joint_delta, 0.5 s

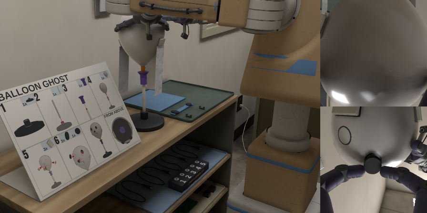R joints 70 44 -77 82 -6 36 -12, 544 -104 388, 30 95 1, -95 30 10, 20, tips 0 -20 130, 0 16 130. L joints 95 23 -88 98 -40 -24 21, 549 -8 360, 63 -59 -51, 68 73 0, 126, tips 0 91 135, 0 -88 137. Torso joints 536. Base. Camera -241 1013 560, 53 -77 -36, -82 -57 0

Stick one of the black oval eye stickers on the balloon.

R500492500497499494499485t500507497i500490495 L498500500499503500499500t500496502i500504502 B500500500
